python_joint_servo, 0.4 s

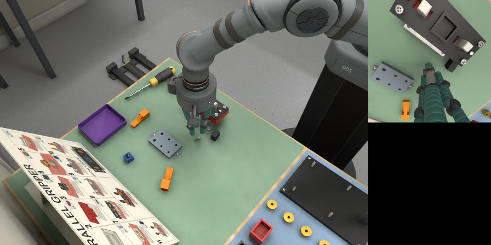R joints -45 97 63 66 -163 -60 -117, 461 -263 49, 0 1 -100, -99 16 1, 19. Torso joints 750. Base. Camera 840 80 809, -40 -41 -82, -69 73 -3
arm.servo_j([-0.777, 1.691, 1.106, 1.146, -2.853, -1.056, -2.041])
arm.gripper.move(0.019)
torso.move(0.750)
base.move(0.000, 0.000, 0.000)

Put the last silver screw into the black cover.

arm.servo_j([-0.831, 1.744, 1.156, 1.090, -2.852, -1.050, -2.032])
torso.move(0.748)
